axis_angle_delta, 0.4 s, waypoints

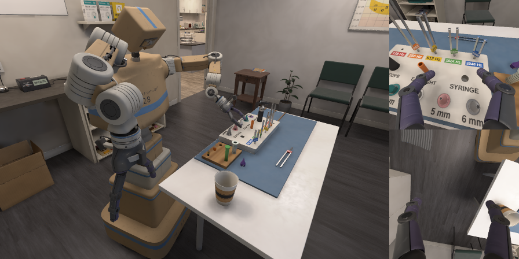R 418 -527 251, 0 0 -100, 0 100 0, 126, tips 0 -74 146, 0 74 147. L 528 239 122, 81 -2 -58, -2 -100 1, 85, tips 0 54 146, 0 -47 147. Base. Camera 692 -802 634, -35 80 -49, 91 41 2

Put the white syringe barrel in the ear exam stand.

right position: 0.0 0.0 0.0
left position: -0.2 -3.3 0.3; rotation: 0.03 0.03 -1.00 2.5; gripper: 5.5; thumb: 0.0 -1.3 0.0; index: 0.0 1.9 0.0
base: 0.0 0.0 0.0
